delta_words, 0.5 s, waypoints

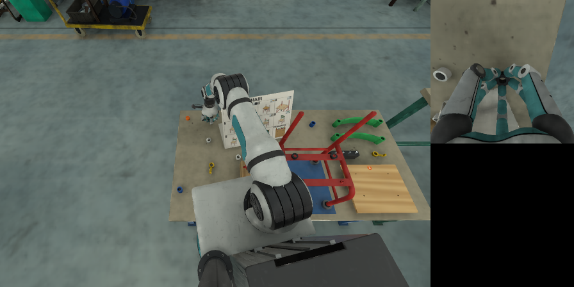R -32 992 702, 0 100 0, 86 0 50, 22, tips 0 -18 146, 18 -6 146, 11 16 146, -12 16 146, -18 -6 146. Base. Head -12 62. Camera 1033, 0 88 47, 100 0 0

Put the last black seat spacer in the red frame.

R right 31 up 108 away 36 tipaway 0 close 14t500510495i485503492m493487493r510487492l515506491 B500500500 E505500
